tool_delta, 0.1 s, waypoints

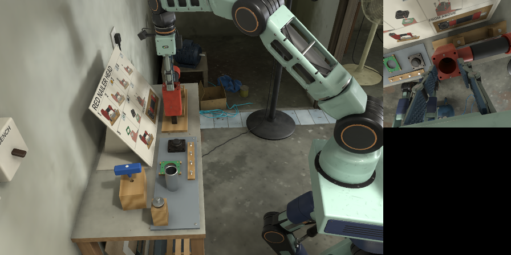R -101 579 966, 0 100 0, 0 0 100, 49. Base. Camera 783, -3 64 77, 100 4 0

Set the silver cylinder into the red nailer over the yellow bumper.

R500494487500501501500 B500500500
